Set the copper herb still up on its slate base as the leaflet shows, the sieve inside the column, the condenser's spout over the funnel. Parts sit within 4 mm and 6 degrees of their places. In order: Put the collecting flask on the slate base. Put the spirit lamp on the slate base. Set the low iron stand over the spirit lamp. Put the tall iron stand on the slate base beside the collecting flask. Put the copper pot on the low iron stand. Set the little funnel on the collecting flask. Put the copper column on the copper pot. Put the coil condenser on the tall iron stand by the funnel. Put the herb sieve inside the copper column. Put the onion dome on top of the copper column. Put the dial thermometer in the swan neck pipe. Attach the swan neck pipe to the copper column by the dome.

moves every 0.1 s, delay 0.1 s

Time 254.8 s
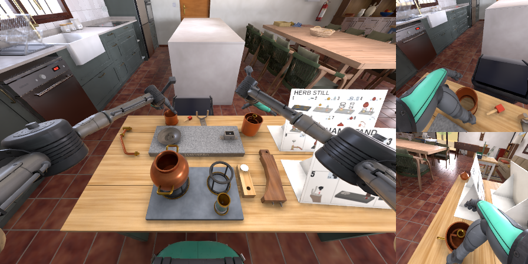C546 R572595387509587548599495489096t515477617i521617618m504618619r487618615l472615594e580557291 L454608405535588534570500428096t515511623i524395625m506395625r490460566l479461559e421554293 E500538

L500526499
L500521500
L501515500
L500508499
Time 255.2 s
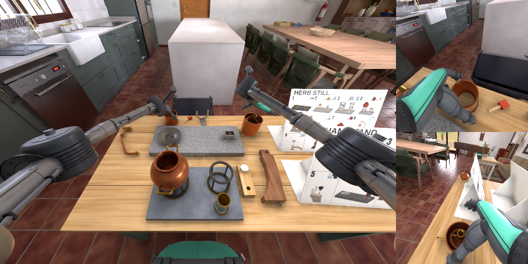C546 R572595387509587548599495489096t515477617i521617618m504618619r487618615l472615594e580557291 L454619405536587533569499428096t515511623i524395625m506395625r490460566l479461559e425558293 E500538

hold
hold
L500499500
hold
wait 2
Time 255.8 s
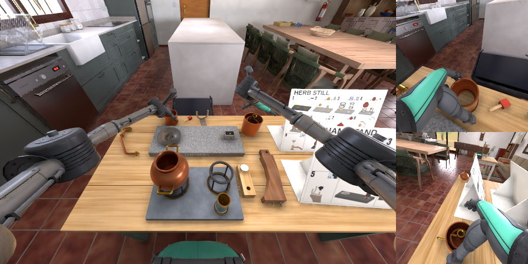C546 R572595387509587548599495489096t515477617i521617618m504618619r487618615l472615594e580557291 L454620405535587534570499428096t515511623i524395625m506395625r490460566l479461559e426559293 E500538

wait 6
Lt500490501i500505500m500506500
hold
Li500505500m500506500
Lt500493500i500506500m500506500
Lt500493500i500507500m500506500
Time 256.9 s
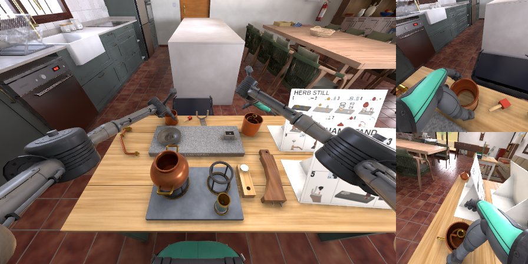C546 R572595387509587548599495489096t515477617i521617618m504618619r487618615l472615594e580557291 L454620405535587534570499428086t515502624i524401625m506401625r490460566l479461559e426559293 E500538

Lt500493500i500506500m500506500
Lt500493500i500506500m500506500
Lt500494500i500507500m500505500
Lt500499500i500502500m500501500
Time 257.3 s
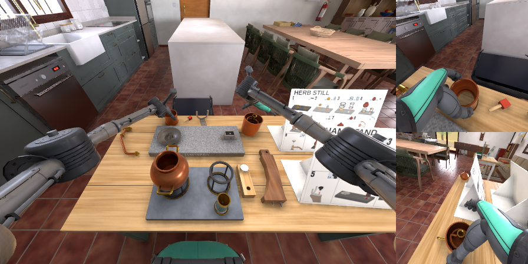C546 R572595387509587548599495489096t515477617i521617618m504618619r487618615l472615594e580557291 L454620405535587534570499428071t515495624i524409625m506409625r490460566l479461559e426559293 E500538

Lt500488500i500506501m500505500r500500499l500500499
Lt501476499i499511501m500510500r500500497l501500498
Lt502467496i499516500m500514499l501500497
Lt502469496i499516500r500500497
Li499517499m500515498r500500497l501500497
hold
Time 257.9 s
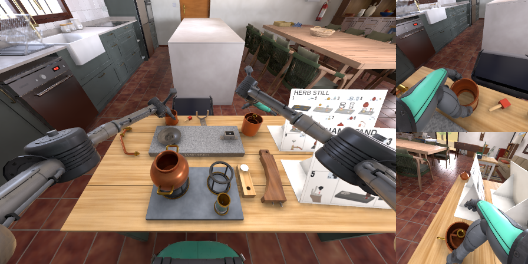C546 R572595387509587548599495489096t515477617i521617618m504618619r487618615l472615594e580557291 L454620405536587534570499428068t515493624i524409625m506410625r490460562l479461556e426559293 E500538

Lr500500497l500499498
Lt502469495i498516500r500499497l500500498
hold
Lr500499498l500499498
L501500501
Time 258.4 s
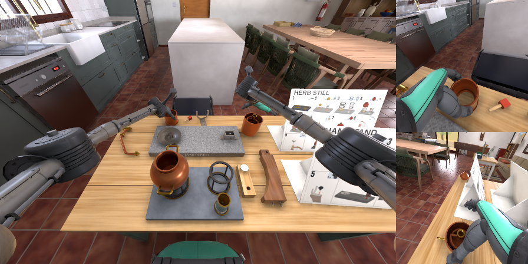C546 R572595387509587548599495489096t515477617i521617618m504618619r487618615l472615594e580557291 L454620405536587534570499428068t515493624i524409625m506410625r490460558l479461553e426559293 E500538

hold
L500500501i499517500r500499499l500499499
hold
hold
L500495500r500499499
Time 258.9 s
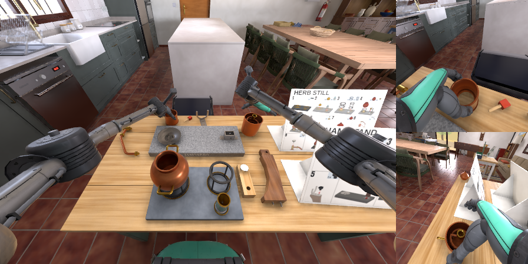C546 R572595387509587548599495489096t515477617i521617618m504618619r487618615l472615594e580557291 L454620405536587534570499428068t515493624i524409625m506410625r490458557l478459551e426559293 E500538

L500490500
L500490500
hold
L500497500
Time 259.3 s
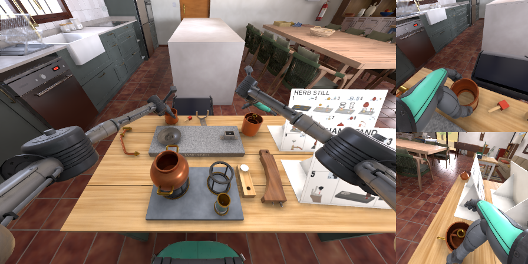C546 R572595387509587548599495489096t515477617i521617618m504618619r487618615l472615594e580557291 L455617405535587534570499428068t515493624i524409625m506410625r490458556l478459551e425558293 E500538

L500498500
hold
hold
R499512500500498500500
R498524500500496500500
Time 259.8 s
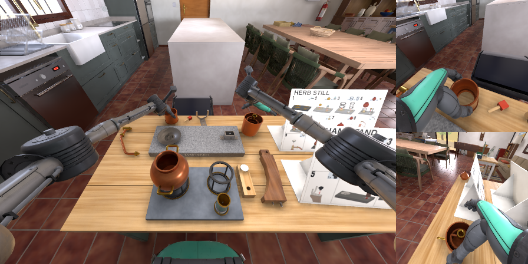C546 R572595387509587548599495489096t515477617i521617618m504618619r487618615l472615594e580557291 L455617405535587534570499428068t515493624i524409625m506410625r490458556l478459551e425558293 E500538

R498531500500495500500
R499530499500495500500
R500525499501495500500
R500518499
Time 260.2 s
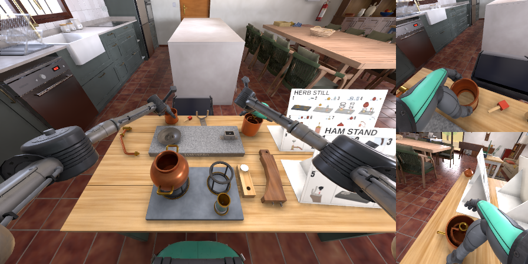C546 R571607387506588548600495495096t515477617i521617618m504618619r487618615l472615594e580562289 L455617405535587534570499428068t515493624i524409625m506410625r490458556l478459551e425558293 E500538

R500509499500498500500
hold
R500499500
hold
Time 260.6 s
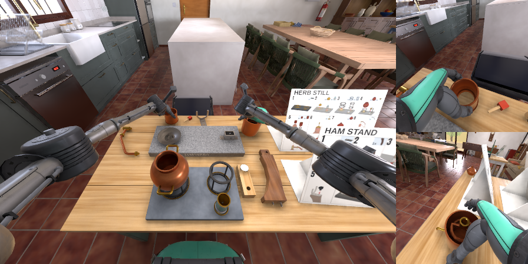C546 R571612387505587548600495499096t515477617i521617618m504618619r487618615l472615594e580564288 L455617405535587534570499428068t515493624i524409625m506410625r490458556l478459551e425558293 E500538

Rt500502501i500497502m500496502r500497502l500497502
Rt500505503i500494504m500493504r500495503l500495504
Rr500495503
Ri500494504m500494503r500495503l500495504
Ri500493504m500494503r500496503l500495504
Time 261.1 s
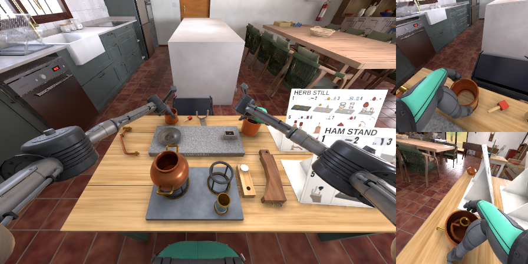C546 R571612387505587548600495499096t515481620i521612621m504611623r487613618l471610598e580564288 L455617405535587534570499428068t515493624i524409625m506410625r490458556l478459551e425558293 E500538

Rt500506503i500493503m500495502r500496503
Rt500506503i500493503m500495501r500495502l501494503
Rt500506502i500495501m500495500r500494501l501495503
Rt500502501i500501500m500495500r500494501l500497502
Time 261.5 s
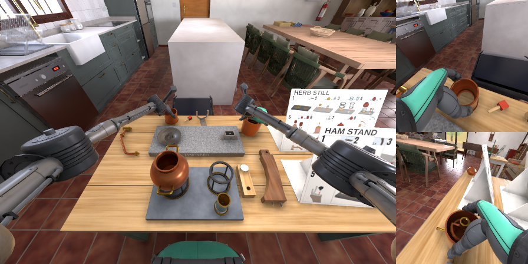C546 R571612387505587548600495499096t515485622i521603625m504605625r488608621l472603603e580564288 L455617405535587534570499428068t515493624i524409625m506410625r490458556l478459551e425558293 E500538

Rm500494500r500495501l499500500
Rt500499500m500494501r500494500l500499501 Lt503469496r499499499
Rm500494500r500495500l500496502
Rt500509503i500494502m500498501r500494500l500496502
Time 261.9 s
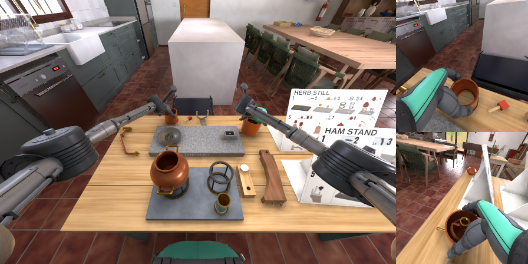C546 R571612387505587548600495499096t515485622i521604625m504599625r488600622l472601604e580564288 L455617405535587534570499428068t515493624i524410625m506410625r490457556l478459551e425558293 E500538

Rt501527505i500486503m500495500l500496502
Rt501543504i500478503m500490500
Rt501545502i499477503m500486500
Rt499542501i499476502m500480499r500493500l500499501
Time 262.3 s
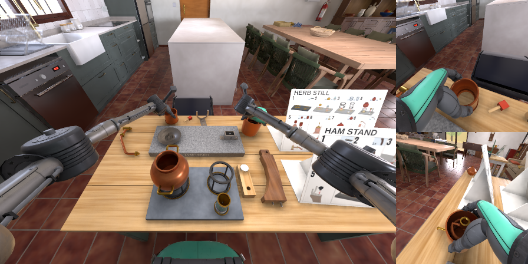C546 R571612387505587549600495499089t517495625i521599626m504600625r487596622l472596607e580564288 L455617405536587534570499428068t515493625i524410625m506410625r490457556l478459551e425558293 E500538

Rt498539501i499475501l500497501
Rr501492501
Rt497541501r501492501
hold
R500499500t497542501i499479501m501482499r501494500 L499496500
